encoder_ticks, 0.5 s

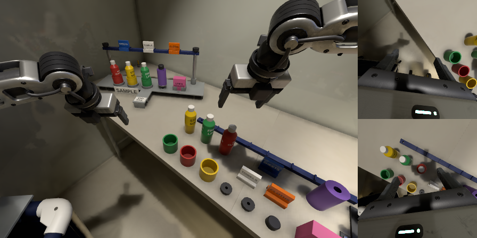R joints 122 46 -111 116 -89 75 -111, 454 -175 248, 36 0 -93, -2 -100 0, 98. L joints 91 58 -89 119 -108 81 -118, 459 221 174, 37 0 -93, 0 -100 0, 92. Torso joints 455. Base. Head 0 42. Camera 124 0 485, 74 0 -67, 0 -100 0
3438,2576,783,3370,1040,2902,786,98,3078,2705,1040,3399,820,2970,707,92,455,0,0,2048,2047,2526

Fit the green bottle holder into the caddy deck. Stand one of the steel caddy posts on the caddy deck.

3439,2575,783,3370,1040,2903,787,98,3078,2706,1040,3401,819,2969,707,92,455,0,0,1864,2047,2526
